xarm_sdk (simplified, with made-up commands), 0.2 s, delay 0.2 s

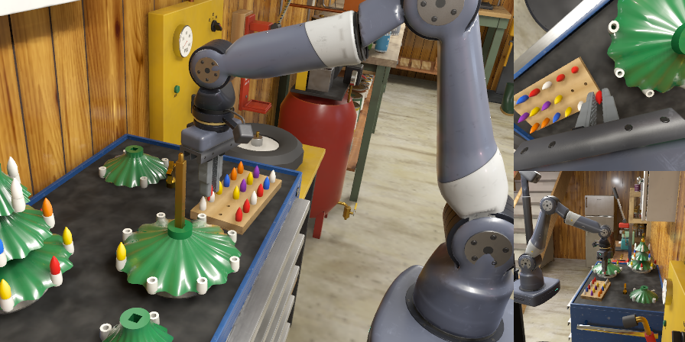R 505 110 89, 0 0 -100, 9 100 0, 12. Base. Camera 89 762 529, 40 -79 -46, -87 -49 9
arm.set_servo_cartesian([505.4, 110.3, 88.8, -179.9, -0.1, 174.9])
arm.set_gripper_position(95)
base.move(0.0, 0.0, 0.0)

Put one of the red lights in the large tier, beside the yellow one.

arm.set_servo_cartesian([536.4, 204.7, 125.8, -180.0, -0.2, 175.0])
arm.set_gripper_position(62)
base.move(-0.1, -0.3, 0.0)
